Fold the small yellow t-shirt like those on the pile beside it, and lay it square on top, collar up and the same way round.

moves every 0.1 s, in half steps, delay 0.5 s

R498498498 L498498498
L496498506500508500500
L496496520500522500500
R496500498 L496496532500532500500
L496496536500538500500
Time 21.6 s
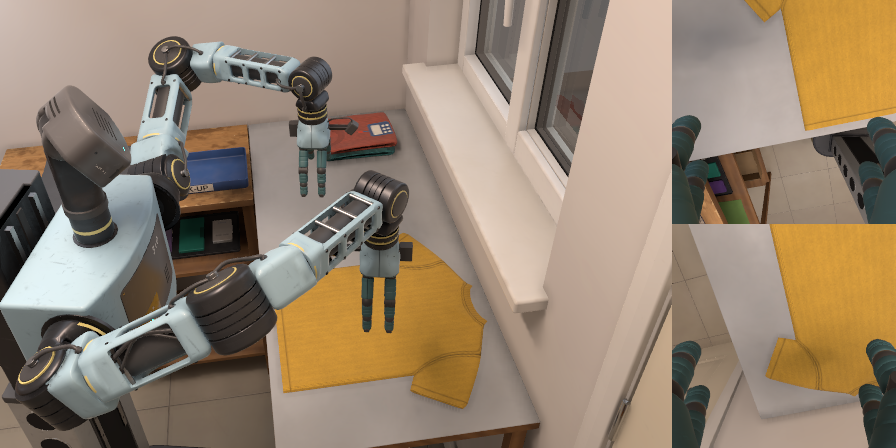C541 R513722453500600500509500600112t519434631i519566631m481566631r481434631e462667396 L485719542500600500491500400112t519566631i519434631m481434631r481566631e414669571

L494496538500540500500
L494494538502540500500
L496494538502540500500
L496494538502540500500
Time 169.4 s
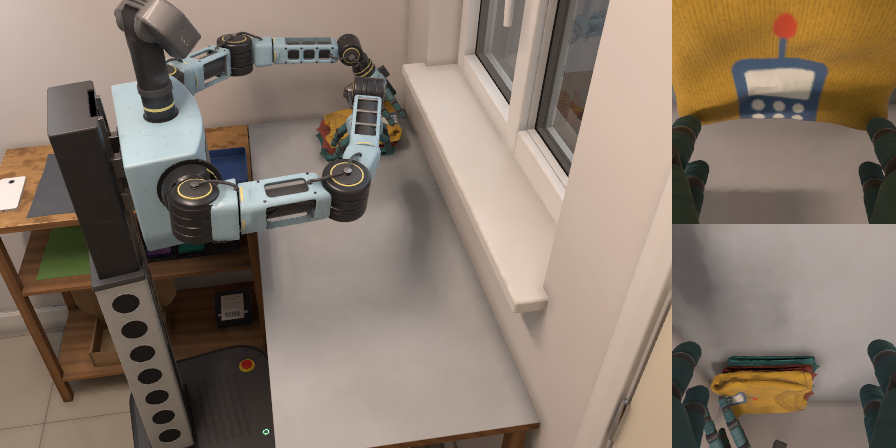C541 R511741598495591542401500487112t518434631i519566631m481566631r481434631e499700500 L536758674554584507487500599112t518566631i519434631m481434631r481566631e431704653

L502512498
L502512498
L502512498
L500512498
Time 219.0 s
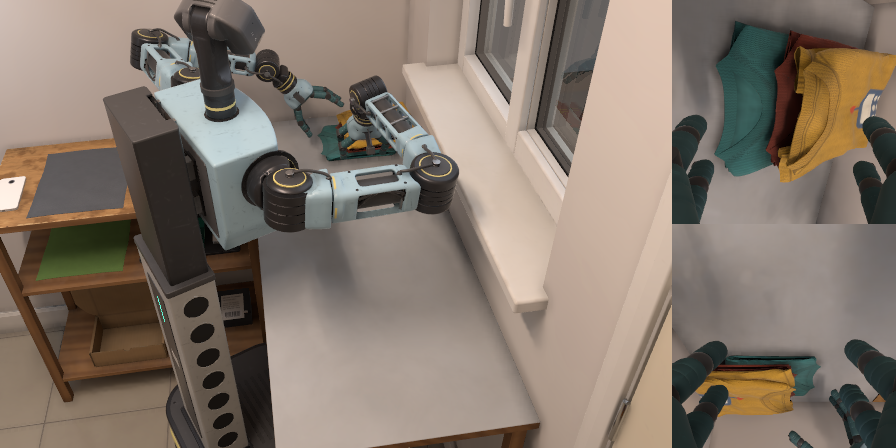C541 R512744602495590542401501487074t518457631i519547631m481547631r481452632e541702507 L486759668562578508574438526112t519564631i519435632m481435632r481565631e378697650

R508524526i500498500 L514480508474470510500
R508526526504500500500t500506499i500491499m500493499r500507499 L516482508472470510500
R508526526t500501500i500497500m500498500r500502500 L516484508472468510500
R508526528 L516488510472468510500
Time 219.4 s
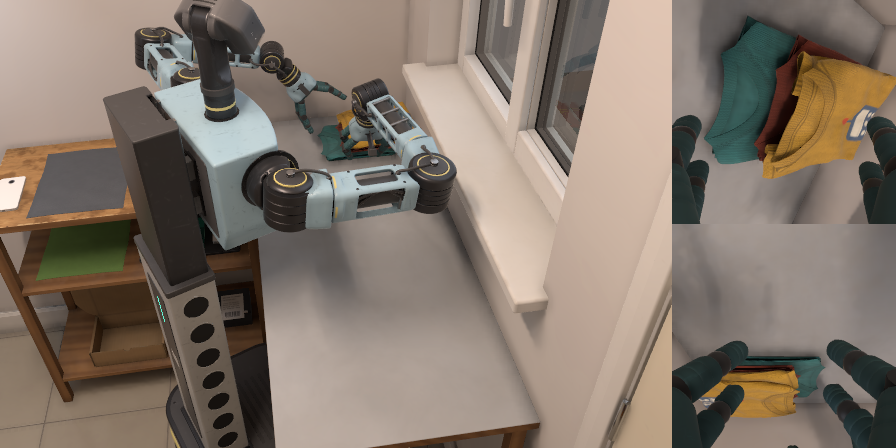C541 R513747605495590543401500487051t518468631i519535631m481535631r481464632e540704509 L487756669558581506572446544112t519566631i519434631m481434631r481566631e381697652

R508526528504500500500m500502500r500499500 L518490510472466510500
R508526530i500501500 L518494512474468512500
R508528530t500499500 L520496512476468512500
R508528530 L522496512478470514500
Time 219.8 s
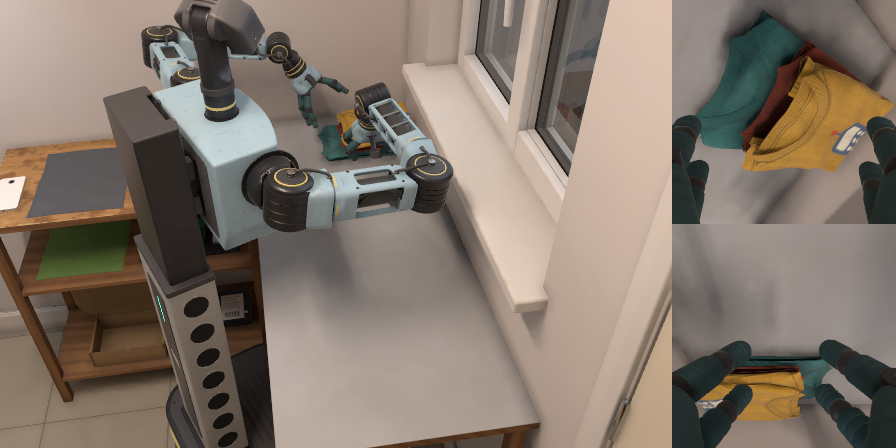C541 R515752610494589544401500487041t518472631i519530631m481529631r481470631e538706513 L489753671553585502565458564112t519566631i519434631m481434631r481566631e386698655

R508528530502502500500 L522498510478470516500
R506526530504500500500 L524498510480470516500
R506526530 L526500510480470516500
R506526530504500500500 L528500512482472516500
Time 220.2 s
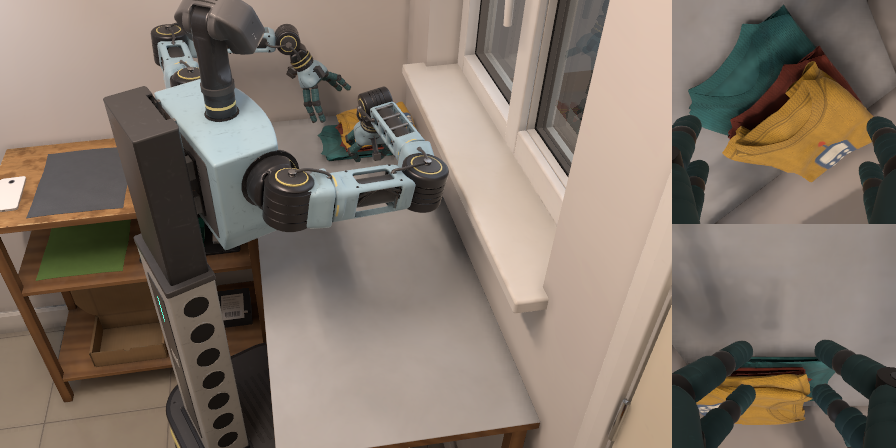C541 R516757616494589546401500486043t518471631i519530631m481530631r481470631e537709516 L493752673546589497551476583112t519566631i519434631m481434631r481566631e393698657

R506526530 L530500512482472516500
R506524528 L530500512482474516500
R506524528502500500500 L530502512482474514500e562496505
R506522526 L530504512484474514500
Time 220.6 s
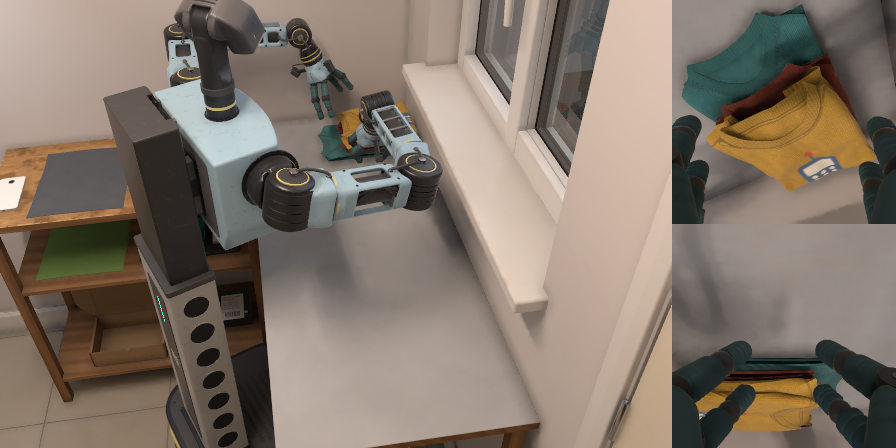C541 R518761621494588547401500487044t518470631i519530631m481530631r481470631e534711521 L496752675540592493539490592112t519566631i519434631m481434631r481566631e401698659

R504522526 L530506512484474514500
R504520524502500500500 L530506510486476514500
R504520524504502500500 L528506510486478512500
R504518522 L526506510486478512500
